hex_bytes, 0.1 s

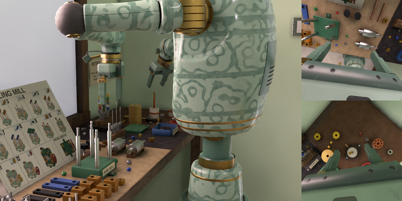R 26 310 2050, -29 87 40, 81 0 59, 69. L -134 270 1459, -1 100 0, 35 1 93, 110. Base. Camera 491, 0 19 98, 100 -1 0

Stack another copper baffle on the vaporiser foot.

7F48E78548008008005FA800800800800800800000800800800
